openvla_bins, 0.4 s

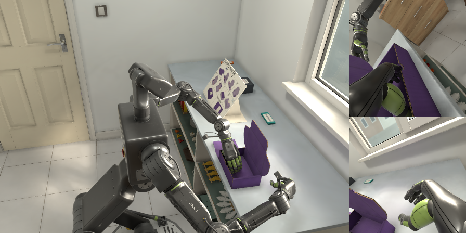R 469 296 1397, -19 -5 98, 97 -12 18, 36, tips 15 22 124, 21 72 125, 5 73 125, -12 72 122, -28 75 109. L 295 261 1619, 23 79 57, -18 -54 82, 75, tips 14 -1 124, 20 -90 126, 4 -92 125, -13 -92 122, -28 -94 107. Base. Camera 1905, 1 -83 -56

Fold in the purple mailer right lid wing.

148 123 141 131 131 136 93 128 126 128 128 128 128 128 128 128 128 128 128 128 128 128 128 128 128 128 128 128 199 128 127 128 129 127 128 128 128 128 128 128 128 128 128 128 128 128 128
